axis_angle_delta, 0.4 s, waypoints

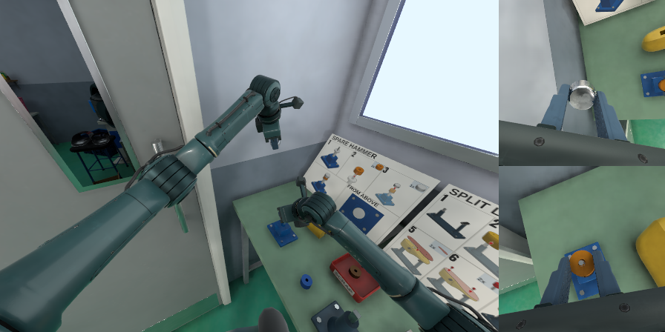R 531 -76 122, 58 23 -78, 38 -93 0, 29. L 659 -19 338, 47 -19 -86, -88 -13 -45, 32. Base. Camera 118 10 590, 83 9 -55, 11 -99 0

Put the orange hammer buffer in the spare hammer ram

right position: 0.0 0.0 -0.4; rotation: -0.60 -0.60 -0.52 0.1; gripper: 4.6
left position: 0.0 0.0 0.1; gripper: 2.2
base: 0.0 0.0 0.0
